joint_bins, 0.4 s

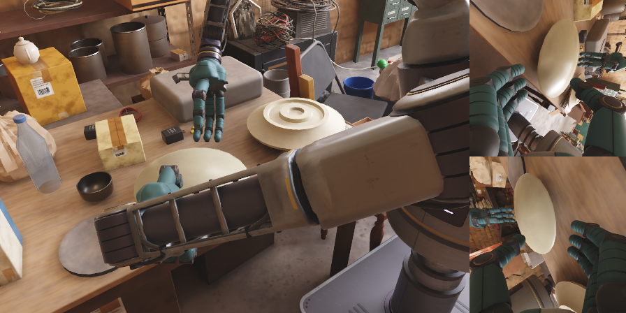R joints 65 49 -15 87 49 69 20, 400 -655 120, 49 58 -65, -42 -50 -76, 110, tips 0 -72 232, 37 67 234, 0 67 234, -37 67 234. L joints 0 91 34 55 -10 61 74, 645 -340 126, -44 -64 -64, -36 -52 77, 110, tips 0 71 232, 37 -67 235, 0 -67 234, -37 -67 234. Torso joints 165. Camera 847 292 749, -41 -70 -58, -84 54 -5

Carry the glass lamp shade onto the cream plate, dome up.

127 134 130 128 131 123 126 102 128 137 128 128 123 128 128 123 128 128 123 128 126 135 127 124 128 124 126 100 128 119 128 128 133 128 128 133 128 128 133 128 128
